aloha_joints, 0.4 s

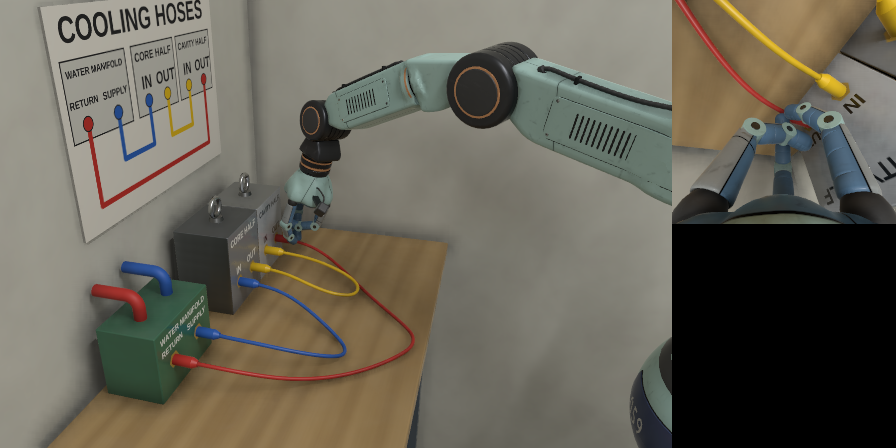R joints 37 65 44 14 53 -36, 592 -429 58, 24 -4 -97, 96 -12 24, 10, tips 0 23 114, 7 5 146, -7 2 146. Torso joints 280. Base. Camera 401 604 565, 10 -90 -41, -99 -11 0
[0.648, 1.134, 0.763, 0.241, 0.932, -0.636, 0.07, 0.000, 0.023, 0.114, 0.007, 0.005, 0.146, -0.007, 0.002, 0.146, 0.280, 0.000, 0.000, 0.000]

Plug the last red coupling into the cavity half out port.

[0.648, 1.134, 0.762, 0.239, 0.936, -0.633, 0.17, 0.000, 0.023, 0.116, 0.014, 0.013, 0.145, -0.015, 0.011, 0.145, 0.280, 0.000, 0.000, 0.000]
